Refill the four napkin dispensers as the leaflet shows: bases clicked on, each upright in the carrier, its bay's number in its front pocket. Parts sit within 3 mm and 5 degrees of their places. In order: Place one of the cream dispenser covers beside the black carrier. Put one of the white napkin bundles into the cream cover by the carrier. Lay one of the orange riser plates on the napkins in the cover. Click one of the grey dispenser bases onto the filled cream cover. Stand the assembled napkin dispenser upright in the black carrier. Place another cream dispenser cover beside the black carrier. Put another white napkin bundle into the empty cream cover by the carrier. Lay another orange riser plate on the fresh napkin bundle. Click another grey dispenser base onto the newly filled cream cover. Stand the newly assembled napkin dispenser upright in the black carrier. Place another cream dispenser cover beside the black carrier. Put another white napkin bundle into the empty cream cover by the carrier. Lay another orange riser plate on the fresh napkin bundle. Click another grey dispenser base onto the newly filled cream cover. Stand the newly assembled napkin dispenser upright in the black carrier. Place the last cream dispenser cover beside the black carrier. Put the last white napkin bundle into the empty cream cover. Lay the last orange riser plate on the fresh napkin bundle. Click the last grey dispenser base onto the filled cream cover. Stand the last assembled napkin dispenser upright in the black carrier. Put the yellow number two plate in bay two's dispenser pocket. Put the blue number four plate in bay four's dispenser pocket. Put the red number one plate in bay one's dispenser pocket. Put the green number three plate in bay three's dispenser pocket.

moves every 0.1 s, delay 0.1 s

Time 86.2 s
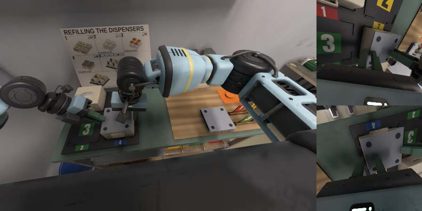C555 R470597304477597498403477490036e559547311 L443597301550586505586450510016e361542244 E492555

R481491461502500487500 L477462528501500491534
R480496462502500486500 L474462534502501489500
R486503473501500489500 L475467534502501489500
R493506484 L477469532501500490500
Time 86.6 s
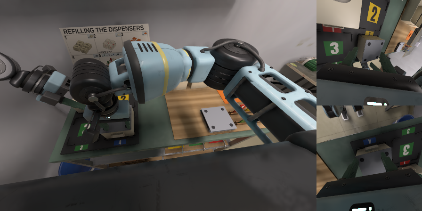C555 R462592290495600500401495490065e540539308 L435581313561579506579439509065e361539244 E492555

R498505494500500498500 L483477524501500492500
L490485515501500495500
L495494507
hold
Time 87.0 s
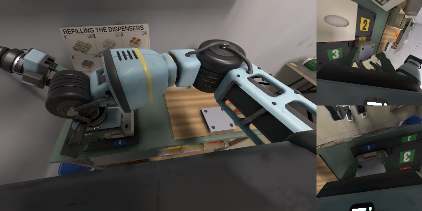C555 R460593285501600500401501490065e534539306 L428570323570571506571430508065e362538247 E492555

hold
hold
hold
hold
hold
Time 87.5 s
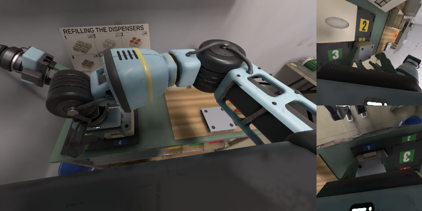C555 R460593285500600500401500489065e534539306 L427570324570571507571430508065e363538248 E492555

R500510501
R500520502
R500522501500500501500 L500500500
R500518501
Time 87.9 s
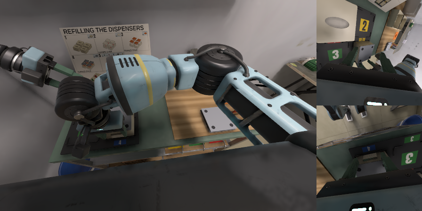C555 R460599286500600500401500489065e534542306 L427570324570571507571430508065e363538248 E492555

R500512502
R500507502500500500465
R500503502
hold
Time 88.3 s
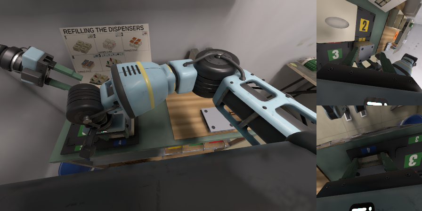C555 R460603286500600500401500489058e535545306 L427570324570571507571430508065e363538248 E492555

hold
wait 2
R500498500
R500490501500500501500
R502481503500500504500
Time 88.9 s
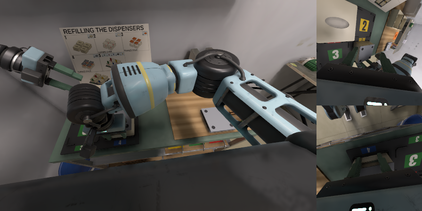C555 R460603286499600500401499489047e535545306 L427570324570571507571430508065e363538248 E492555

R508475509499500513500
R515472515498500523500
R521470521496500531500e579521512
R524469525495500536500e590538502
